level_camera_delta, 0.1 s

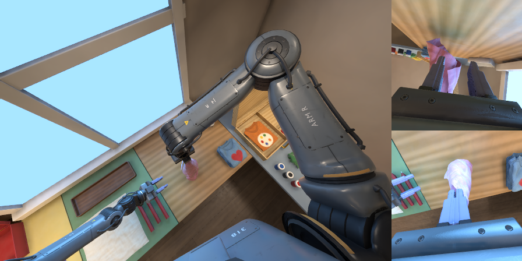R -56 634 133, 0 100 0, 84 0 54, 2. L -195 832 25, 65 57 50, -61 0 79, 43. Base. Head -25 67. Camera 966, 0 92 40, 100 0 0

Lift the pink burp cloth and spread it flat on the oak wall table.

R500500500500500500498 L513493494501493499497 B500500500
